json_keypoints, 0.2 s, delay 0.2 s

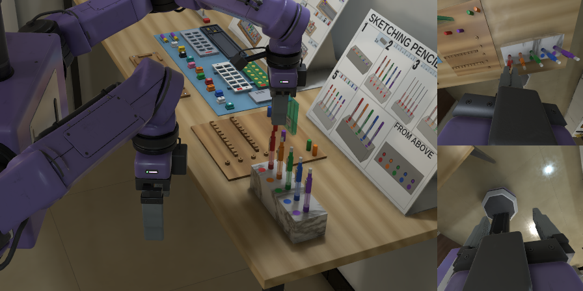R 341 -202 246, 0 0 -100, 0 -100 0, 94. L 547 180 183, 0 0 -100, 4 -100 0, 6. Base. Camera 442 -1065 953, -1 83 -56, 100 2 2
{"right": {"points": [340.4, -202.1, 365.9, 340.5, -145.0, 246.0, 340.7, -259.0, 245.9]}, "left": {"points": [546.4, 179.9, 302.9, 547.2, 167.1, 182.9, 546.2, 192.6, 182.9]}, "base": [0.0, 0.0, 0.000]}

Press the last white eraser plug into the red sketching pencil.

{"right": {"points": [340.6, -201.9, 365.7, 340.7, -144.8, 245.7, 340.9, -258.8, 245.6]}, "left": {"points": [542.8, 182.8, 285.7, 545.3, 171.3, 165.9, 544.6, 191.3, 165.6]}, "base": [-0.1, 0.0, 0.000]}
